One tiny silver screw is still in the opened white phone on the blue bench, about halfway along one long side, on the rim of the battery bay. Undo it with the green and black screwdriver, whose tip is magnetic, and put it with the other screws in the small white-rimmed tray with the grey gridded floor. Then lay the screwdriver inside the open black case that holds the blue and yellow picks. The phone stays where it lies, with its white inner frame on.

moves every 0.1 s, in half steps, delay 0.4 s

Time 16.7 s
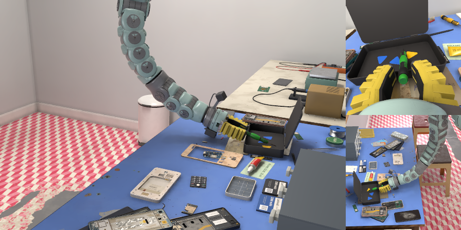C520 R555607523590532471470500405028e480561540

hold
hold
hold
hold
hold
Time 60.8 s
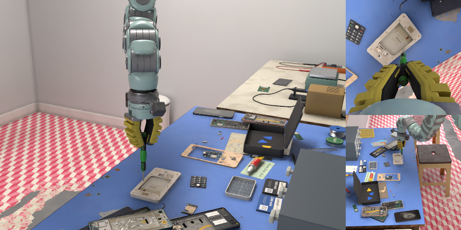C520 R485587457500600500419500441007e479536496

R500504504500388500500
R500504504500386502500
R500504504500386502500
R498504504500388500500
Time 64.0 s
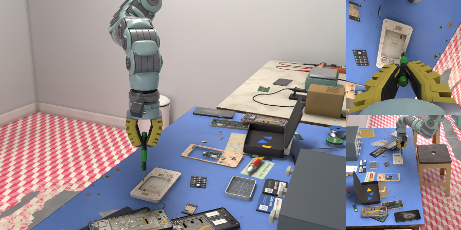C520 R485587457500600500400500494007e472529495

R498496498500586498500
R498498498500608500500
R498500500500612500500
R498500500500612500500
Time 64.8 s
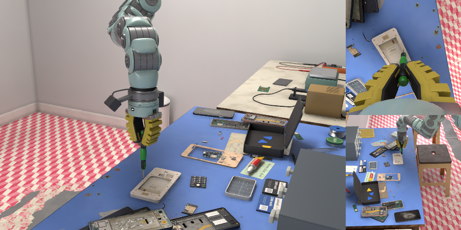C520 R484586457500600500428500570007e471529495

R500500502500612498500
R500500502500612498500
R500500502502612498500
R502500502502612498500e502502500
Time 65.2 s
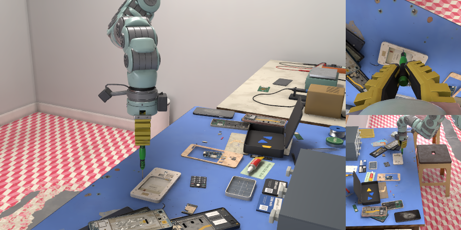C520 R484586457500600500501500600007e470530495

R500500500500612500500
R502500502500612500500
R502498502500612500500
R502498500500612498500
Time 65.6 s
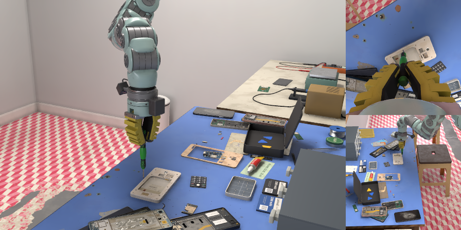C520 R484586458500600500574500567007e471532496

R502500500500612498500
R502502500502612498500
R502500498502612498500
R500498498500612500500
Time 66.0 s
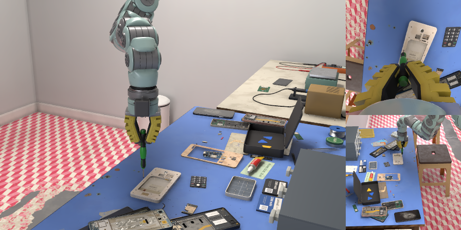C520 R484586458500600500600500502007e472533496

R500500498500610500500
R502502500500610500500
R502500498500612500500e510502500
R500498498500612498500
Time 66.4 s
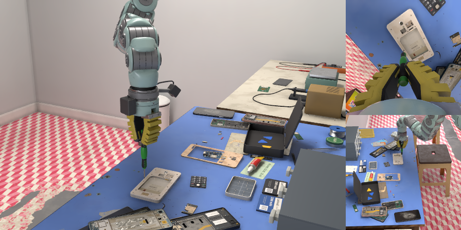C520 R485586458500600500562500422007e474534497

R500498496500612498500
R500500498500612498500
R500500498500604500500
R498500500500566500500
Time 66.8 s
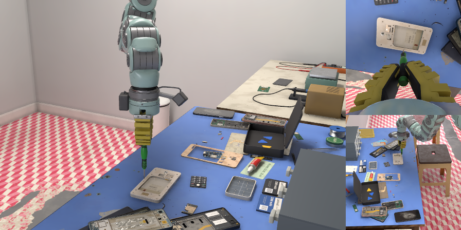C520 R485586458500600500496500400007e477535497

hold
R498502500500504500500
hold
hold
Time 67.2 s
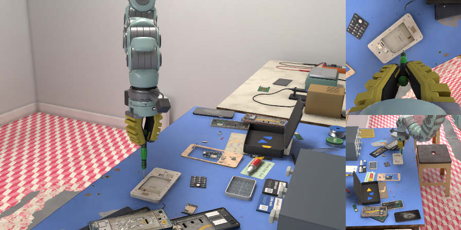C520 R485586457500600500421500438007e480536497

hold
R500500502
R500504502
R500508500
R500508500
R500506500
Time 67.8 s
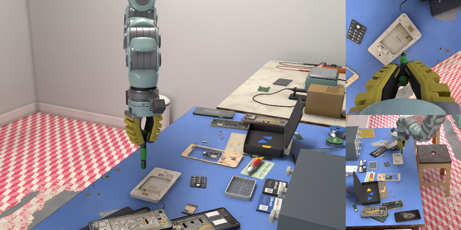C520 R485586457500600500419500442007e480536497

hold
hold
R500504502500456500500
R500506502500412500500
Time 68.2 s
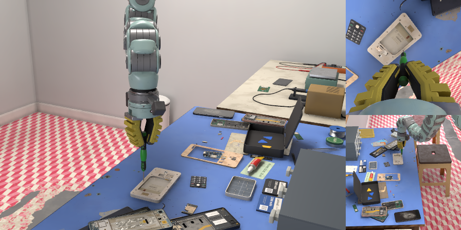C520 R485587457500600500419500442007e480536497

R500506504500392502500
R500504506500390502500
R500504506500390502500
R500506504502390500500
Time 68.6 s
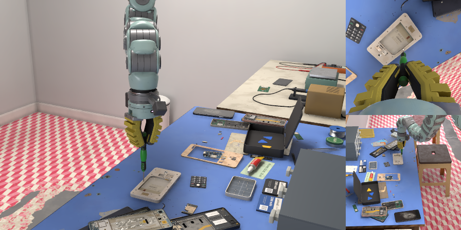C520 R485587457500600500426500433007e480536497

R500504502502388502500
R500504504500388502500
R498506504500390500500
R498506502502390500500
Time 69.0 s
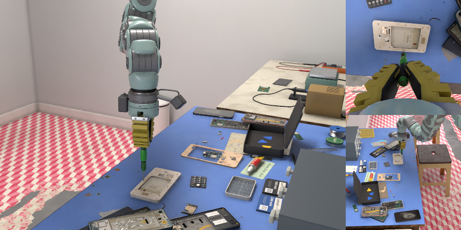C520 R484587457500600499495499400007e476536497

R498504502502390502500
R500504504500390502500
R498506504500390500500
R498506502502390500500
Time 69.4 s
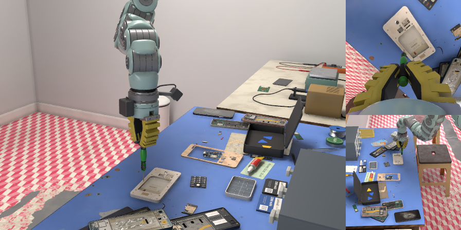C520 R484587458500600499568499427007e474535497

R498506502502390502500
R500504502500388502500
R500506502500388502500
R500506502500390502500
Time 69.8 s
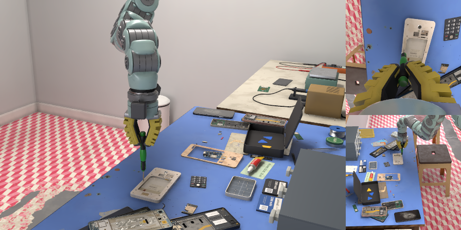C520 R484587458500600499600500498007e472533497

R500506502502390500500
R500506502502390500500
R500506502500390502500
R500506502500390502500
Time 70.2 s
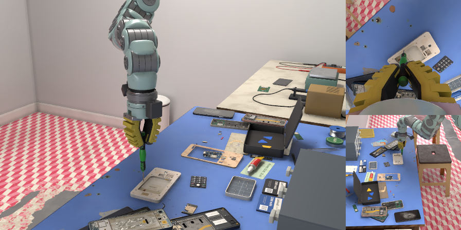C520 R484587457500600499577501563007e471532496

R500506502500390500500
R502506502500390500500
R502506504500388502500
R502506504500396502500
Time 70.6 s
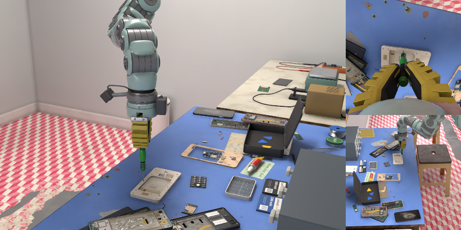C520 R483587457500600499499501600007e471531495

R502506504502434500500
R500506504502474500500
hold
hold
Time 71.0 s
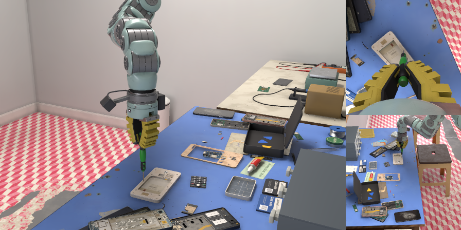C520 R484587457500600499427500569007e471530495

R500500504
R500494504502508500500
R500494502500544498500
R498496500500582498500
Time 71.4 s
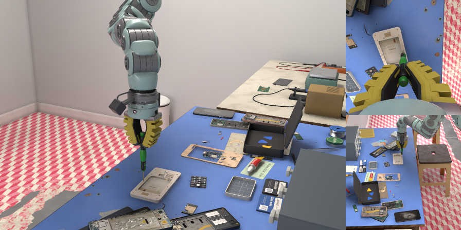C520 R484587457500600499410500545007e471530495

R498500502502600500500
R498500500502604500500
R498498500500604500500
R498498502500604500500
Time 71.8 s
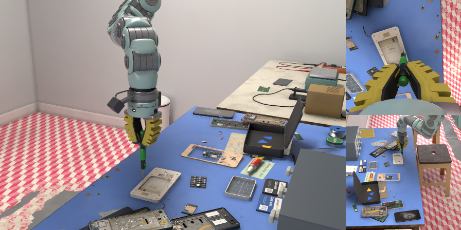C520 R484586457500600500417500556007e470529495

R500500504500606498500
R500500502500606498500
R500500502500606500500
R502500500500604500500
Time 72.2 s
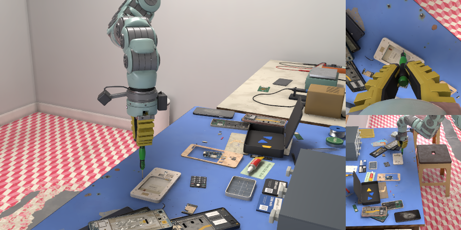C520 R483586457500600500477500597007e470530495

R502500502500604498500
R500500502500606498500
R502500502502606498500
R502500500502604500500
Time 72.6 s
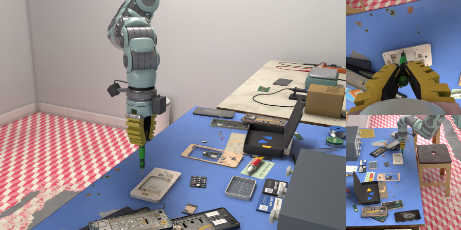C520 R483586458500600500552500586007e470531496

R502500500500604500500
R502500500500606500500
R502500500500606498500
R502498496500606498500e504502500
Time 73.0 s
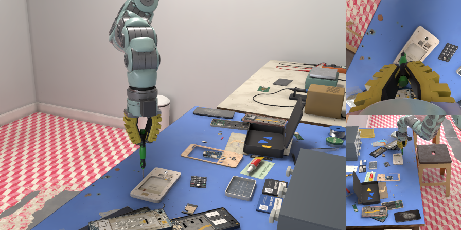C520 R484586458500600500597500526007e471533497

R502498498500604500500
R502500498500604500500
R502500498500606498500
R500500496500606498500
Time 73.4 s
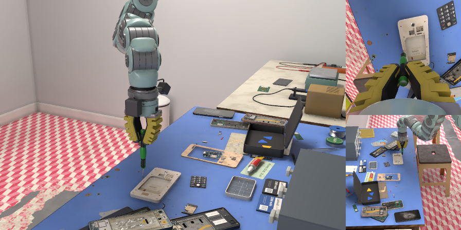C520 R484586459500600500587500451007e474534497

R500498496500604500500
R502500498500604500500
R500500498500606498500
R498500498500606498500
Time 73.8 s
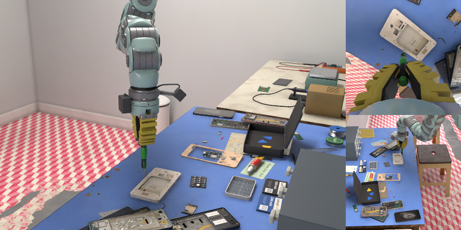C520 R485586458500600500529500404007e476535497

R498500496500604500500
R498500498500598500500
R498500498500562500500
R498500500500524500500
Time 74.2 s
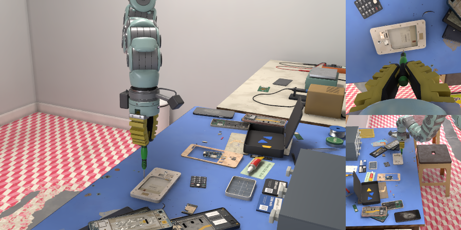C520 R485586458500600500454500411007e479536497

R500500500
hold
hold
hold
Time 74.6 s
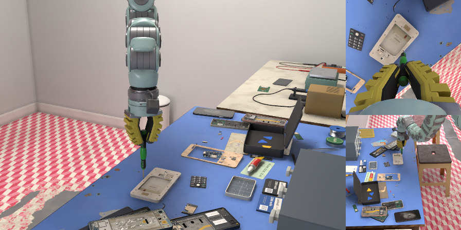C520 R485586457500600500410500457007e482536497

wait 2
R502504502
R502508502
R500508500
R500506498
R500504500
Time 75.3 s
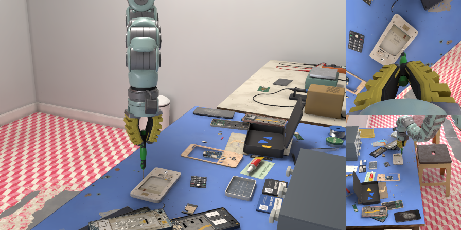C520 R485586457500600500409500459007e482536497

hold
hold
R500504502500456500500
R502506502500410500500
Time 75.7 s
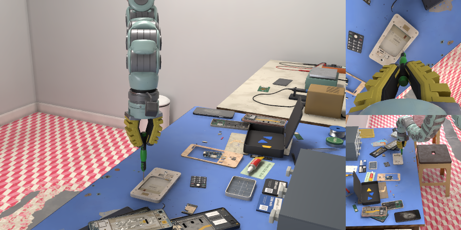C520 R485587457500600500409500459007e482536497

R502506502500390502500
R502506504500388502500
R500506506502388500500
R500506506502390500500
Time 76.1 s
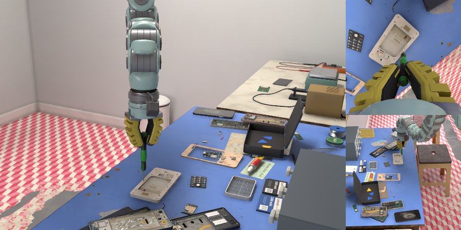C520 R485587457500600499414500449007e482536497

R498506506500390502500
R498506506500388502500
R498506504500388502500
R498506502502388502500
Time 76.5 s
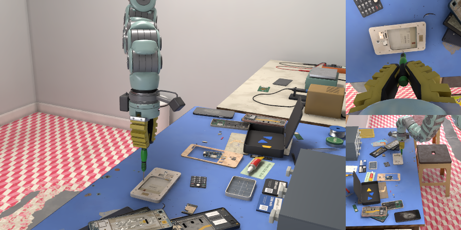C520 R485587457500600499477499403007e479536497

R498506504500388502500
R498506504500390500500
R498506504500390500500
R498506502502388502500
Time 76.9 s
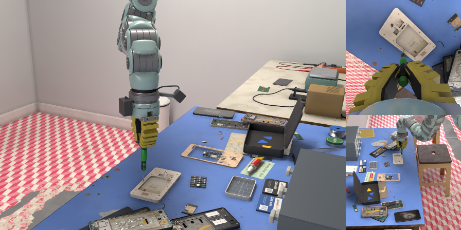C520 R485587457500600499554499416007e476536497

R498506502500388502500
R498506502500390502500
R498506502500388502500
R500506502500388502500
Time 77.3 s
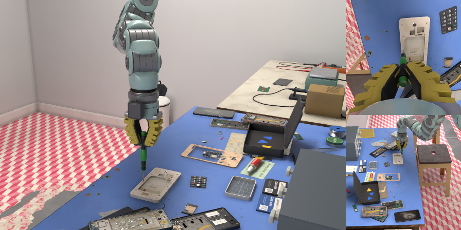C520 R484587458500600499598499481007e473534497

R500506502500388500500
R500506502500388500500
R500506500500390500500
R500506500500390502500
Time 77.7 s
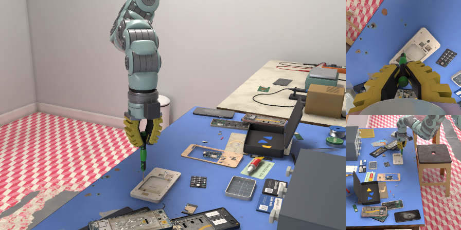C520 R484587457500600500582500558007e472533496

R502506502500388502500
R502506502500388500500
R500504502500388500500
R502504504500396500500
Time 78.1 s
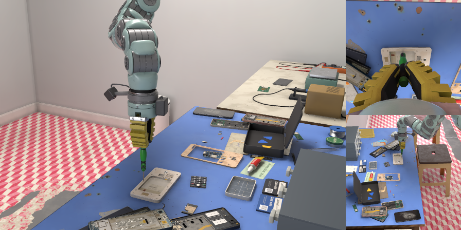C520 R484587457500600500515500599007e471531496

R502504504500434502500
R500504502500474500500
hold
R498504502502498500500
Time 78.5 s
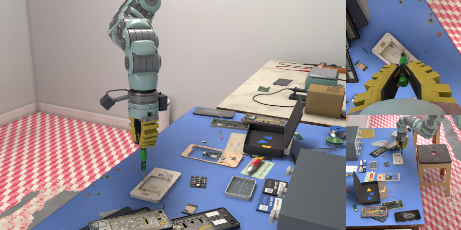C520 R484587457500600500439500580007e471530495

hold
hold
R500504502500500500500
R498504502
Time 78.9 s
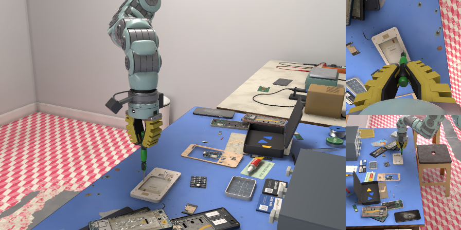C520 R484587457500600499419501559007e471530495

hold
R496504502
hold
hold
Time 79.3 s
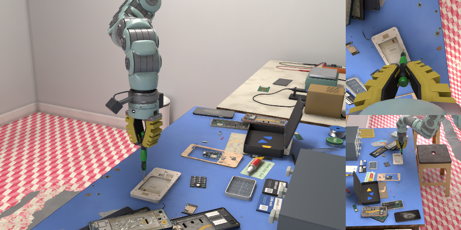C520 R484587457500600500419500558007e471530495

hold
hold
hold
R498502500
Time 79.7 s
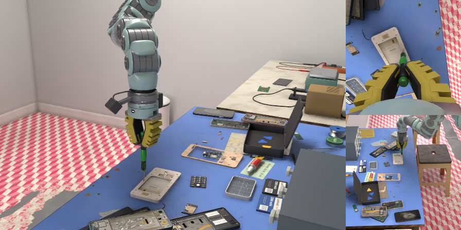C520 R484587457500600500419500558007e471530495

hold
hold
R500502500
hold
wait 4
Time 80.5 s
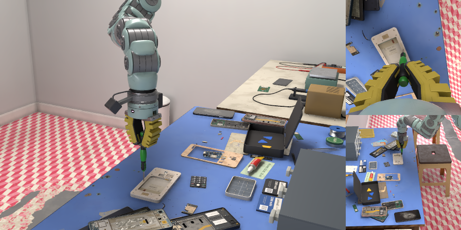C520 R484587457500600500419500558007e471530495

R498500500
hold
R500500500
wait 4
R500498500
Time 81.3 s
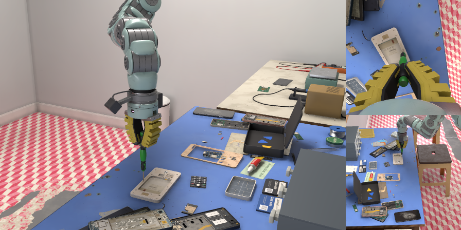C520 R484587457500600500419500558007e471530495

hold
hold
hold
hold
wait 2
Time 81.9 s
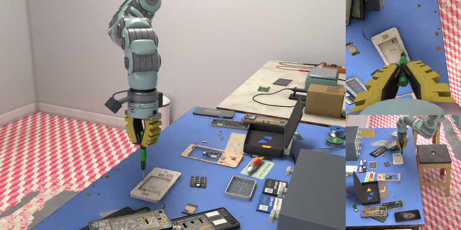C520 R484587457500600500419500558007e471530495

hold
R500498500
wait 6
R500498500
hold
hold
hold
R500498500
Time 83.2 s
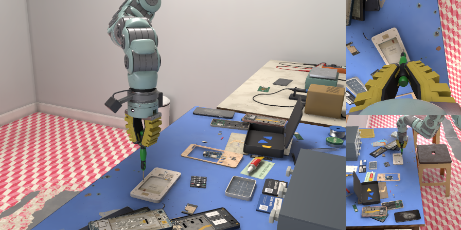C520 R484586457500600500419500558006e471530495

hold
R500498500
hold
R500498500
hold
R500498500
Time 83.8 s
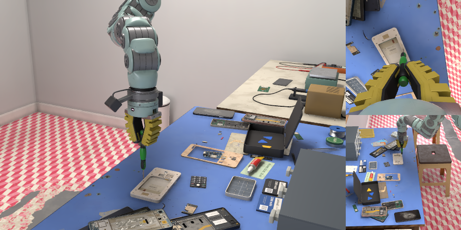C520 R484586457500600500419500558006e471529495

R500498500
R500498500
R500498500
hold
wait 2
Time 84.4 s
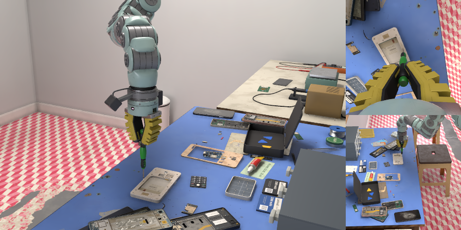C520 R484585457500600500419500558006e470529495

R500498500
hold
R500494500
R500490500
R506486500
R512486500
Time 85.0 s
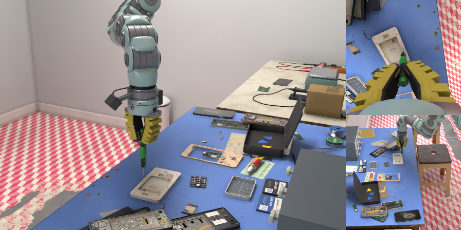C520 R484585457500600500419500558006e470529495

R526488499
R538492499
R550494499
R556496500
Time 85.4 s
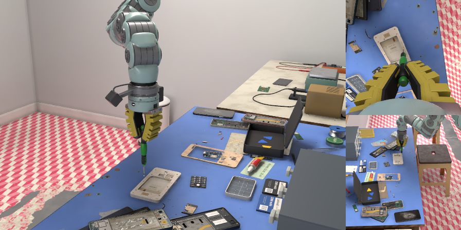C520 R485583457500600500419500558006e470528495

R562498500
R568498500
R572500500
R574498500
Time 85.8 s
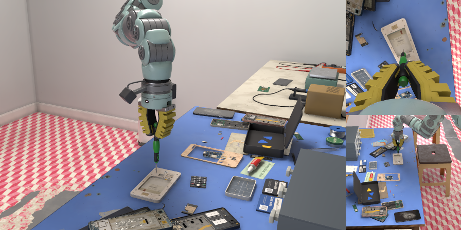C520 R493581457500600500419500558006e475528493

R576498500
R574500500
R572502498
R572500498
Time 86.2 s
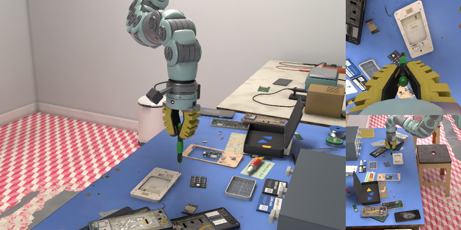C520 R508581456500600500419500558006e486527492

R566502498
R558504498
R550506499
R542508501
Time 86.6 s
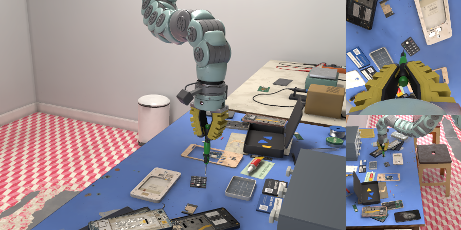C520 R523581456500600500419500558006e501525491

R534508497
R528506499
R520502499
R512504500
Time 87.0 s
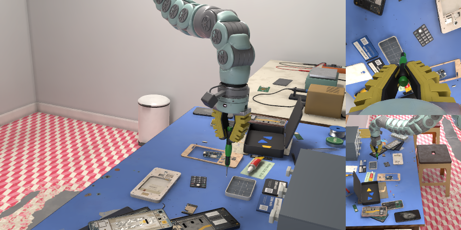C520 R534582456500600500419499558006e515520491

hold
R502502500
hold
hold
